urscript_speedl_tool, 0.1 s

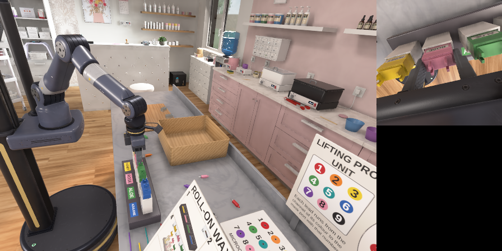R -169 504 641, 1 100 1, 36 1 -93, 49. Base. Camera 645, 3 47 88, 100 -7 0

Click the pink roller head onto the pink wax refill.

speedl(in_tool([0.000, 0.000, -0.025, 0.00, 0.00, 0.00]), a=5)
rq_move(166)
set_base([0.000, 0.000, 0.00])
